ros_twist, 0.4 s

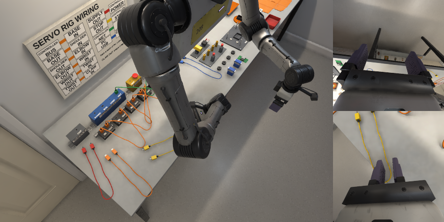R 130 -92 841, -44 -60 -67, -81 59 0, 22. L 403 198 944, 0 0 -100, 0 -100 0, 94. Base. Camera 339 -540 1760, -32 40 -86, 79 61 0

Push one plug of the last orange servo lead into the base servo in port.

right_twist: {linear: {x: -0.092, y: -0.139, z: 0.114}, angular: {x: 0.00, y: -0.01, z: -0.56}}
right_gripper: {position: 0.022}
left_twist: {linear: {x: 0.000, y: 0.000, z: 0.000}, angular: {x: 0.00, y: 0.00, z: 0.00}}
left_gripper: {position: 0.094}
cmd_vel: {linear: {x: 0.000, y: 0.000}, angular: {z: 0.000}}
